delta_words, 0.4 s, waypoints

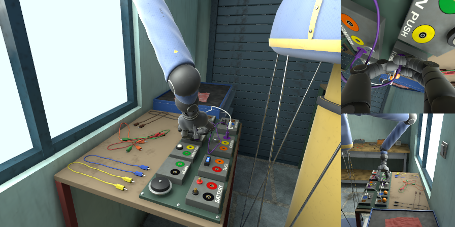R 118 394 781, 24 76 60, -97 23 11, 0, tips 0 -10 158, 15 -3 157, -15 16 161. Base. Camera 453, 0 36 93, 100 -1 0

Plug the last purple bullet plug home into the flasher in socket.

R left 1 down 7 near 1 tipnear 1t500518487i500490493m500481490 B500500500
